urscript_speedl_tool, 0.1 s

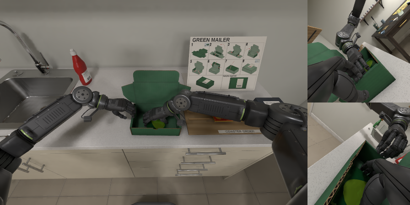R 8 527 331, -6 100 0, -100 -6 5, 81, tips -4 -17 98, 19 85 103, 3 86 103, -12 86 100, -24 98 78. L -114 472 343, 38 92 6, -92 38 0, 28, tips 12 -19 105, 18 -59 105, 3 -60 105, -10 -60 102, -23 -62 92. Base. Head 0 48. Camera 1449, 0 74 67, 100 0 0

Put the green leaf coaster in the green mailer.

speedl(in_tool([0.008, 0.023, -0.231, 0.00, 0.00, 0.00]), a=5) # right
rq_move(0) # right
set_thumb([-0.007, -0.011, -0.009]) # right
set_index([0.001, 0.022, -0.003]) # right
set_middle([0.000, 0.019, -0.001]) # right
set_ring([0.001, 0.020, -0.003]) # right
set_little([0.000, 0.009, -0.010]) # right
speedl(in_tool([0.000, 0.000, 0.000, 0.00, 0.00, 0.00]), a=5) # left
rq_move(174) # left
set_thumb([0.000, 0.000, 0.000]) # left
set_index([0.000, 0.000, 0.000]) # left
set_middle([0.000, 0.000, 0.000]) # left
set_ring([0.000, 0.000, 0.000]) # left
set_little([0.000, 0.000, 0.000]) # left
set_base([0.000, 0.000, 0.00])
set_head([0.00, 0.00])
